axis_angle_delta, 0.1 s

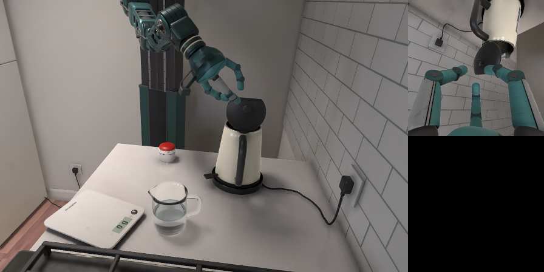R 438 571 344, -50 51 -70, -82 -54 18, 38, tips 0 -28 152, 23 14 152, -23 14 153. Camera 1163 797 575, -83 -35 -43, -41 91 5

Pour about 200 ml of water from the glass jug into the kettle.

position: 1.2 -0.8 -0.4; rotation: -0.29 -0.91 -0.29 4.1; gripper: 6.7; thumb: 0.0 -1.7 0.0; index: 1.5 0.9 0.0; middle: -1.5 0.9 0.0
